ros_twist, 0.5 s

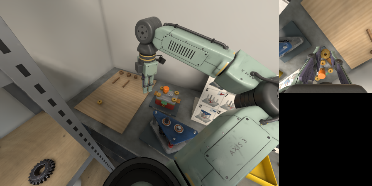R 628 -6 161, 2 0 -100, 89 45 1, 26. Base. Head 3 44. Camera 238 4 493, 72 4 -69, 5 -100 0

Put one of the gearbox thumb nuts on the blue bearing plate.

twist: {linear: {x: -0.190, y: -0.077, z: 0.034}, angular: {x: 0.00, y: -0.01, z: 0.16}}
gripper: {position: 0.017}
cmd_vel: {linear: {x: 0.000, y: 0.000}, angular: {z: 0.000}}
head: {pan: 0.00, tilt: 0.00}
